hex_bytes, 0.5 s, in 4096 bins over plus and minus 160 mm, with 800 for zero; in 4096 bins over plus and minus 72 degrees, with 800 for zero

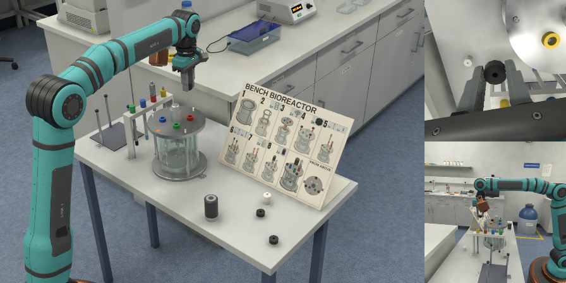R -105 820 1605, 0 100 1, -53 1 -85, 26. Camera 1072, -1 55 84, 100 3 0

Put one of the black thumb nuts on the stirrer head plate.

9579DF8E57F67FF260FF2
